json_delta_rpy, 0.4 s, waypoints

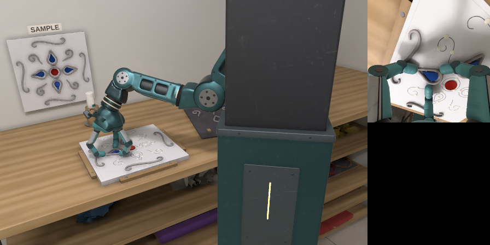R 55 482 16, 0 0 -100, 67 -74 0, 51, tips 0 -34 138, 29 17 138, -29 17 138. Base. Camera -808 30 538, 89 22 -41, 22 -97 -4

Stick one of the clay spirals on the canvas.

{"arm": {"position": {"x": 0.8, "y": 0.5, "z": 12.5}, "thumb": {"thumb_x": 0.0, "thumb_y": 0.5, "thumb_z": -0.7}, "index": {"index_x": 0.1, "index_y": -0.1, "index_z": 0.3}, "middle": {"middle_x": -0.2, "middle_y": 0.0, "middle_z": 0.1}}, "base": {"forward": -0.2, "left": 0.0, "turn_left": 0.0}}
